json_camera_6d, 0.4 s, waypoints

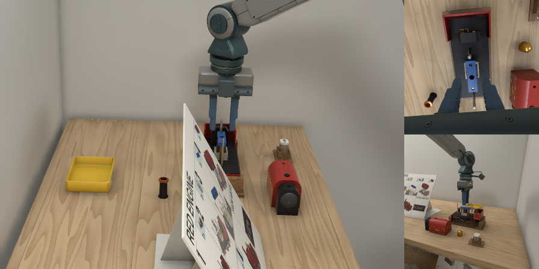R 43 -22 1425, -5 91 40, 100 3 4, 30. Camera 1499, 5 -91 -40
{"arm": {"position": [0.043, -0.022, 1.425], "rotation": [-0.022, -0.405, 0.914, 0.999, 0.035, 0.039], "gripper": 0.030}}

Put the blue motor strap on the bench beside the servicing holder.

{"arm": {"position": [0.042, -0.001, 1.434], "rotation": [-0.022, -0.405, 0.914, 0.999, 0.033, 0.039], "gripper": 0.030}}
